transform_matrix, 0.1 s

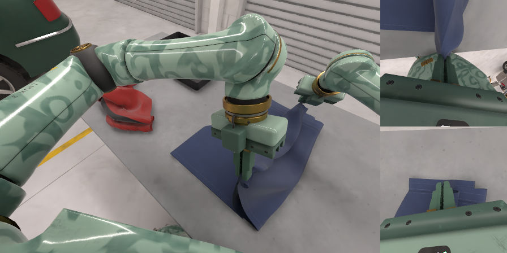R 647 -312 888, 49 -15 -86, -27 -96 1, 3. L 295 -69 980, -42 -23 -88, -46 -78 42, 4. Base. Head 12 54. Camera 176 15 1270, 57 12 -81, 20 -98 0
right matrix: 0.827 -0.272 0.493 0.647 -0.229 -0.962 -0.147 -0.312 0.514 0.009 -0.858 0.888; gripper: 0.003
left matrix: 0.782 -0.460 -0.421 0.295 -0.581 -0.782 -0.225 -0.069 -0.226 0.420 -0.879 0.980; gripper: 0.004
base: 0.000 0.000 0.000
head: 0.202 0.949

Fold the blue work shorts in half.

right matrix: 0.827 -0.272 0.492 0.647 -0.228 -0.962 -0.148 -0.313 0.514 0.011 -0.858 0.887; gripper: 0.000
left matrix: 0.782 -0.458 -0.422 0.295 -0.580 -0.782 -0.226 -0.069 -0.226 0.422 -0.878 0.980; gripper: 0.000
base: 0.001 0.001 0.000
